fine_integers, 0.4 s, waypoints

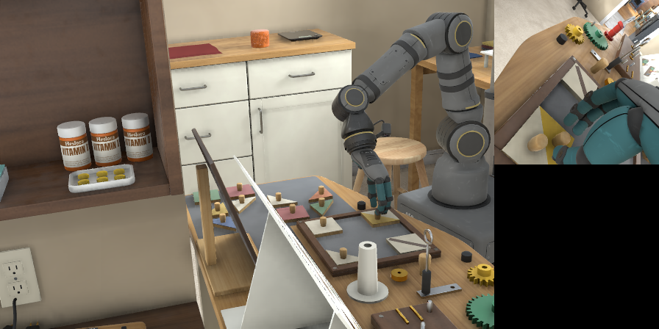R 420 145 43, -1 1 -100, 22 98 1, 22, tips 13 22 104, 20 57 105, 5 57 105. Base. Camera 1101 1042 568, -38 -85 -35, -90 43 -7
41956,14511,4336,-3480,-31147,-197,2167,1265,2229,10399,1991,5655,10511,524,5658,10522,0,0,0

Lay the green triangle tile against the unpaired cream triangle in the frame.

47176,2307,5759,-3914,-31168,-11,2207,1277,2201,10403,1993,5644,10513,526,5648,10525,2,-1,0
